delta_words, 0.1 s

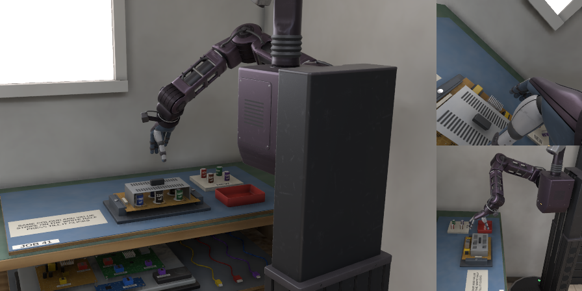R -168 389 1458, 0 100 0, -40 0 92, 81, tips 13 -10 103, 18 89 104, 3 90 105, -11 90 102, -24 88 86. Base. Camera 566, 0 24 97, 100 -1 0

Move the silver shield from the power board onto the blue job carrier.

R right 3 up 1 near 1 tipaway 0t500500500i500500500m500500500r500500500l500500500 B503505511
